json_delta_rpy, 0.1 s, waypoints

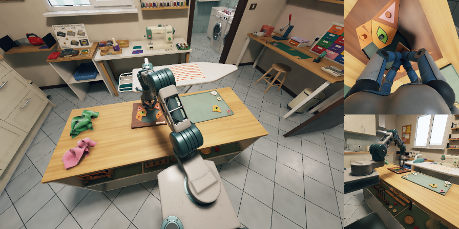R 664 182 74, 0 -1 -100, 8 -100 1, 6, tips 0 -12 157, 14 0 157, 0 13 157, -12 0 157. Base. Camera 14 148 752, 61 -13 -78, -21 -98 0

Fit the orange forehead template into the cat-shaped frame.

{"arm": {"position": {"x": 5.7, "y": 20.3, "z": -18.0}, "rotation": {"roll": 0.5, "pitch": -0.3, "yaw": -5.9}, "grip": 0.00, "thumb": {"thumb_x": 0.0, "thumb_y": 9.1, "thumb_z": -4.9}, "index": {"index_x": -13.9, "index_y": 0.0, "index_z": -8.0}, "middle": {"middle_x": 0.0, "middle_y": -15.0, "middle_z": -8.1}, "ring": {"ring_x": 15.1, "ring_y": 0.0, "ring_z": -8.9}}, "base": {"forward": 0.1, "left": 0.0, "turn_left": 0.0}}
